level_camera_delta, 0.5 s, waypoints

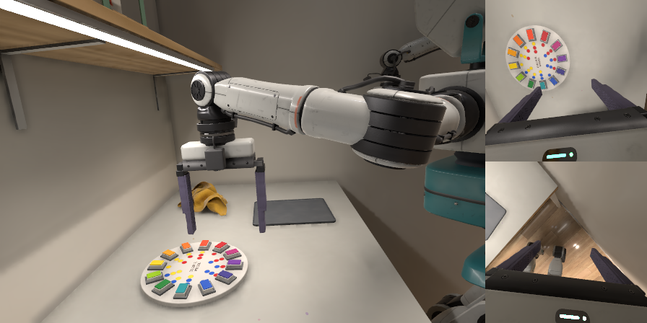R 536 168 1104, 0 100 0, 85 0 52, 128. L -51 241 533, 0 100 0, 99 0 -12, 128. Camera 1165, -2 21 98, 100 8 0

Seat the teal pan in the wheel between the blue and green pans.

done
